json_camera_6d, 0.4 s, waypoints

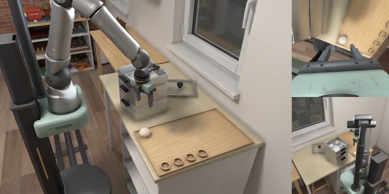R -6 20 1131, 7 77 63, 75 38 -54, 64. Base. Camera 837, -1 -84 -55
{"arm": {"position": [-0.006, 0.020, 1.131], "rotation": [0.656, -0.515, 0.552, 0.751, 0.375, -0.543], "gripper": 0.064}, "base": [0.000, 0.000, 0.000]}

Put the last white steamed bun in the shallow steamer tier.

{"arm": {"position": [-0.006, 0.147, 1.193], "rotation": [0.377, -0.732, 0.568, 0.917, 0.207, -0.342], "gripper": 0.064}, "base": [0.000, 0.000, 0.000]}
